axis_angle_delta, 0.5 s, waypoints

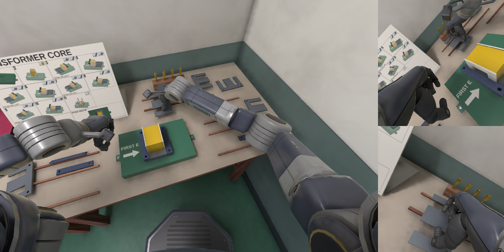R 623 131 35, 4 23 -97, 94 33 12, 23, tips 17 20 108, 17 72 109, 6 45 63, -10 42 56, -22 42 51. L 383 271 113, 0 0 -100, -100 0 0, 17, tips 17 -25 106, 17 -70 108, 6 -43 74, -10 -41 66, -22 -39 59. Base. Head 0 55. Camera 106 2 592, 57 0 -82, 0 -100 0

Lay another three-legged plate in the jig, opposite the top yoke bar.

right position: -1.0 -2.0 2.5; gripper: 0.8; thumb: 0.1 1.5 -0.6; index: 0.3 -1.6 -0.6; middle: 0.0 0.0 0.0; ring: 0.0 0.0 0.0; little: 0.1 0.0 0.0
left position: 0.0 0.1 0.0; rotation: 0.69 0.33 -0.65 0.1; gripper: 1.7; thumb: -0.1 0.1 0.1; index: 0.0 0.0 0.0; middle: -0.1 0.0 0.0; ring: 0.0 0.0 0.0; little: 0.0 0.0 -0.1
base: 0.0 0.0 0.0
head: 0.0 -0.2
